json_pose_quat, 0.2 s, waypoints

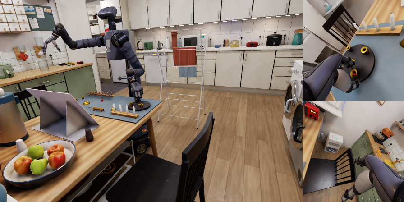R 608 -60 1187, 0 0 -100, 100 0 0, 96, tips 15 -12 123, 21 106 124, 4 106 125, -13 107 122, -28 104 102. L 151 568 797, 0 -1 -100, -7 -100 1, 33, tips 15 -23 124, 23 -71 125, 6 -71 125, -10 -41 65, -21 -40 59. Base. Camera 718 1753 1270, -48 -80 -35, -84 53 -7
{"right": {"position": [0.608, -0.060, 1.187], "rotation": [0.000, -0.707, -0.707, 0.001], "gripper": 0.096, "thumb": [0.015, -0.012, 0.123], "index": [0.021, 0.106, 0.124], "middle": [0.004, 0.106, 0.125], "ring": [-0.013, 0.107, 0.122], "little": [-0.028, 0.104, 0.102]}, "left": {"position": [0.151, 0.568, 0.797], "rotation": [0.007, 0.999, -0.035, 0.000], "gripper": 0.033, "thumb": [0.015, -0.023, 0.124], "index": [0.023, -0.071, 0.125], "middle": [0.006, -0.071, 0.125], "ring": [-0.010, -0.041, 0.065], "little": [-0.021, -0.040, 0.059]}, "base": [0.000, 0.000, 0.000]}

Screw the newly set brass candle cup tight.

{"left": {"position": [0.152, 0.570, 0.799], "rotation": [0.002, 0.974, 0.225, 0.002], "little": [-0.021, -0.039, 0.060]}, "base": [0.000, 0.000, 0.001]}
